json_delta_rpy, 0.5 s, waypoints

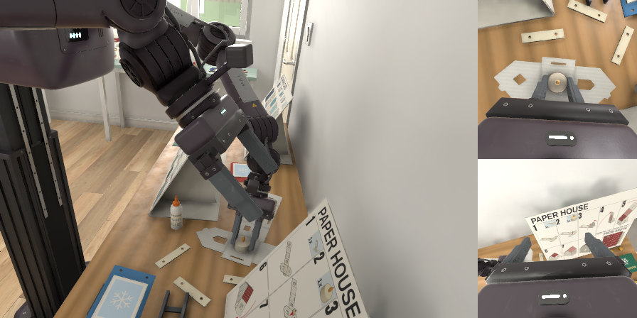R 551 -269 1067, 70 -5 -71, -8 -100 0, 110. L 518 -50 757, -9 -49 -87, -99 17 0, 36. Base. Camera 567 -612 1280, -12 88 -46, 98 18 8

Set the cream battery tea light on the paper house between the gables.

{"right": {"position": {"x": -0.2, "y": -0.1, "z": -0.8}, "grip": 0.85}, "left": {"position": {"x": 0.0, "y": -0.2, "z": -0.2}, "rotation": {"roll": 0.0, "pitch": -0.1, "yaw": 0.0}, "grip": 0.54}, "base": {"forward": -0.2, "left": 0.1, "turn_left": 0.0}}
